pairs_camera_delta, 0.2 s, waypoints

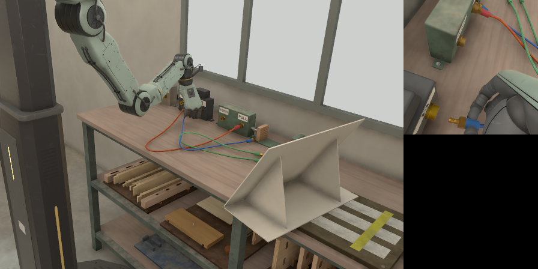R -55 -94 1827, -20 59 78, 46 76 -46, 1, tips 21 40 128, 26 68 131, 8 54 75, -14 52 67. Base. Camera 694, 5 -91 -40

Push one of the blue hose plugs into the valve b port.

position x=+7 y=-2 z=+6 rotation rx=-1.0 ry=+2.1 rz=+1.3 grip=-1 thumb thumb_x=+2 thumb_y=+11 thumb_z=-5 index index_x=+1 index_y=-12 index_z=-7 middle middle_x=+0 middle_y=+0 middle_z=+0 ring ring_x=+0 ring_y=-1 ring_z=+0 | base forward=+0 left=+0 turn_left=+0.0
